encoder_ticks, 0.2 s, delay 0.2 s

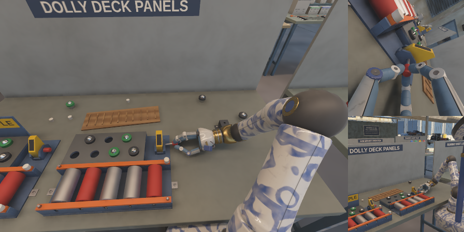R joints 40 35 24 122 60 76 -90, 422 115 885, 0 97 -22, 87 11 49, 11, tips 0 -11 145, 11 8 145, -13 7 146. Torso joints 390. Base. Camera 22 147 1419, 73 -3 -69, -5 -100 0
2505,2442,2323,3432,2727,2915,1023,11,0,-11,145,11,8,145,-13,7,146,390,0,0,2048

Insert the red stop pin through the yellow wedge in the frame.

2477,2427,2337,3451,2751,2871,1030,26,0,13,129,-22,-10,118,24,-10,117,389,0,0,2048
